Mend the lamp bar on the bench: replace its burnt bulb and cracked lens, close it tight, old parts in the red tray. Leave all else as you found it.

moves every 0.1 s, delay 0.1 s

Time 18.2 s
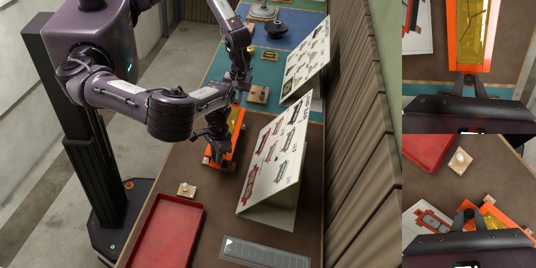C546 R512714423500600500445500584023e482608366 L536713500500600500402500521023e500604552

R499500501500442500500 L499501500500441500500
R499500501499442500500 L499501500500442500500
R498500501499442500500e502497503 L499501500500442500500e499510502
R498500501500442500500 L499501500500442500500
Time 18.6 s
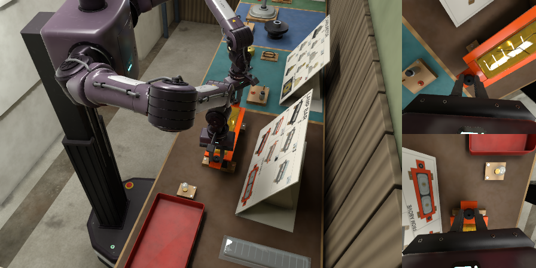C546 R512714423500600500400500509023e483603368 L536713501500600500423500436023e499611556

R498500501500442500500e501500502 L499501500500442500500
R498500501500442500500 L498501499500442500500
R498500501500442500500e501502501 L498501499500442500500
R498500501500442500500 L498501499500442500500
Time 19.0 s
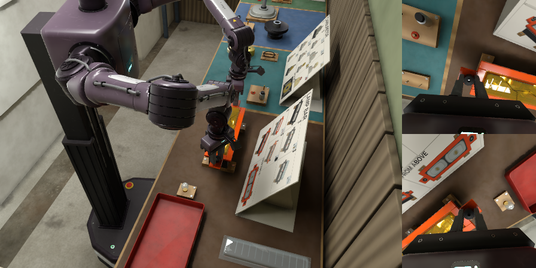C546 R512714423500600500431500428023e483602369 L536713501500600500502500400023e499615558

R498500501500442500500e501503500 L498501499500443500500e500502498
R497500501500442500500 L498501499500442501500
R497500500500442500500e501501502 L499501499500442501500e501499497
R497500500500442500500 L499501498500442500500e502498497
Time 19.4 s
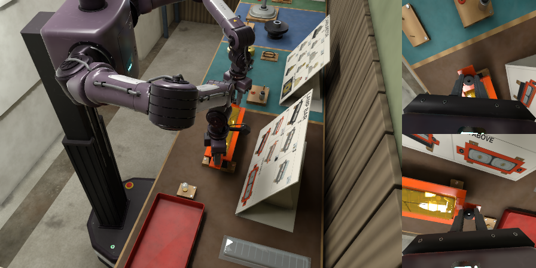C546 R512714423500600500501500400023e483603369 L536713501501600500572500430023e498618559

R497500500500442500500e500502499 L499501498500442500500e501498497
R497500500500442500500 L499501498500442500500e501501496
R498500500500442500500e501499502 L499501498500442500500e500501498
R498500500500442500500e500502499 L499501498500442500500e501500497
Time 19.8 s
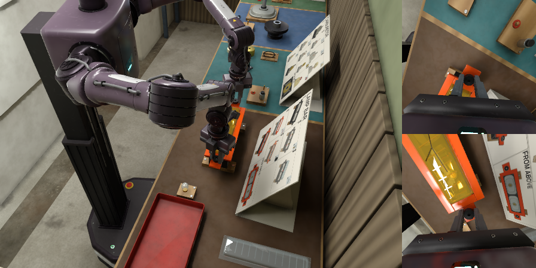C546 R512713423500600500585500448023e483602369 L536713501501600500597499524023e499617558

R498500500500442500500e500503499 L500501498500442500500e501502498
R498500499500442500500e500501499 L500501498500443500500e500500498
R498500499500442500500 L500501498500442500500
R498500499500446500500e501495504 L500501498500446500500e500506500
